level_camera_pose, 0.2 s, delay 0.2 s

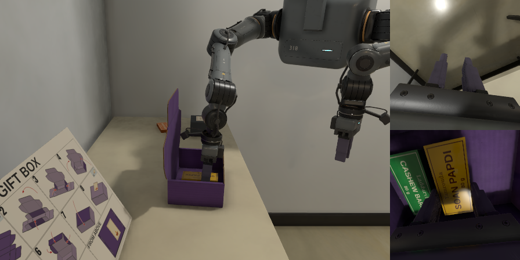R 50 476 904, -8 100 0, 8 0 100, 55. L 458 359 837, 0 100 0, -64 0 -77, 30. Base. Camera 510, 1 33 94, 100 -3 0
R513619476492600500508500600055 L615590459500600500436500423030 B500500500

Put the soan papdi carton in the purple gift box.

R512622472492600500508500600071 L614590459
